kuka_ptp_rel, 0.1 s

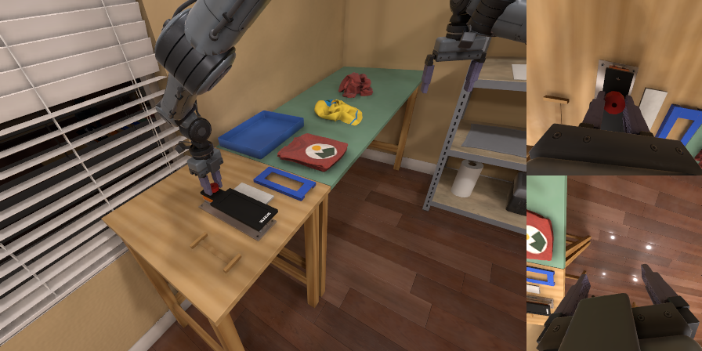R joints 20 -8 -36 89 16 -110 21, 463 17 298, 0 0 -100, 0 -100 0, 94. L joints -7 52 5 46 -59 -24 -80, 232 678 83, -1 0 -100, 91 -41 -1, 34. Torso joints 757. Base. Camera -341 304 575, 77 27 -58, 24 -96 -12

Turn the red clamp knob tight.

L: GRIP(46.0)
